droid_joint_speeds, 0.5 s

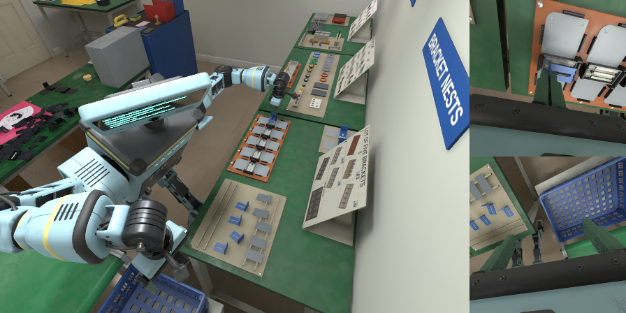R joints 4 136 41 99 131 -88 35, 469 -312 311, 0 0 -100, 0 -100 0, 110. L joints 139 106 -105 95 -97 99 -3, 290 669 71, -10 3 -99, 13 -99 -4, 1. Torso joints 365. Base. Camera 729 -397 923, -39 56 -73, 84 54 -3

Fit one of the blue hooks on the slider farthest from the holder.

[0.00, 0.00, 0.00, 0.00, 0.00, 0.00, 0.00, 0.00, -0.03, 0.01, -0.01, -0.07, -0.01, -0.05, 0.00, 1.00, 0.000, 0.000, 0.000, 0.000]
